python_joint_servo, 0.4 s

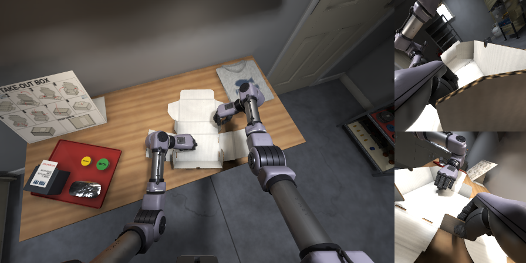R joints 45 -1 40 47 -95 -85, 561 -122 56, -19 17 -97, 2 99 17, 0, tips 15 38 124, 21 51 125, 5 52 124, -11 40 65, -27 37 59. L joints 7 -10 89 46 -88 -83, 432 27 10, 5 -33 -94, -9 94 -33, 4, tips 14 -24 107, 22 -42 64, 5 -44 74, -11 -40 67, -27 -37 60. Torso joints 601. Base. Head 0 69. Camera 217 0 809, 37 0 -93, 0 -100 0
right.servo_j([0.791, -0.012, 0.701, 0.813, -1.652, -1.490])
right.gripper.move(0.000)
right.move_thumb(0.015, 0.038, 0.124)
right.move_index(0.021, 0.051, 0.125)
right.move_middle(0.005, 0.052, 0.124)
right.move_ring(-0.011, 0.040, 0.065)
right.move_little(-0.027, 0.037, 0.059)
left.servo_j([0.117, -0.177, 1.548, 0.802, -1.527, -1.449])
left.gripper.move(0.004)
left.move_thumb(0.014, -0.024, 0.107)
left.move_index(0.022, -0.042, 0.064)
left.move_middle(0.005, -0.044, 0.074)
left.move_ring(-0.011, -0.040, 0.067)
left.move_little(-0.027, -0.037, 0.060)
torso.move(0.601)
base.move(0.000, 0.000, 0.000)
head.move(0.000, 1.198)

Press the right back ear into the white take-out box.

right.servo_j([0.487, -0.020, 1.288, 0.818, -1.732, -1.404])
right.move_thumb(0.018, 0.065, 0.112)
right.move_index(0.020, 0.035, 0.119)
right.move_middle(0.005, 0.040, 0.118)
right.move_ring(-0.011, 0.040, 0.061)
right.move_little(-0.027, 0.037, 0.055)
left.servo_j([0.118, -0.143, 1.463, 0.906, -1.493, -1.506])
left.gripper.move(0.009)
left.move_thumb(0.015, -0.018, 0.108)
left.move_index(0.021, -0.041, 0.064)
left.move_middle(0.005, -0.043, 0.074)
left.move_little(-0.027, -0.037, 0.059)
torso.move(0.599)
head.move(0.003, 1.199)
